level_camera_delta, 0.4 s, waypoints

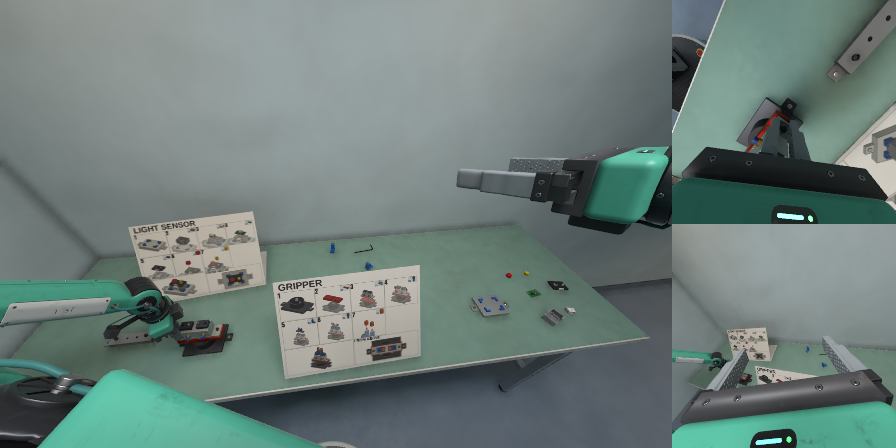R 201 128 256, -51 32 80, 86 11 51, 110. L -486 699 317, 0 100 0, -54 0 84, 14. Base. Head 15 40. Camera 1635, 0 64 77, 100 0 0

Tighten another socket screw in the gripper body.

R500500500500500500500 L499500505500586500486 B500500500
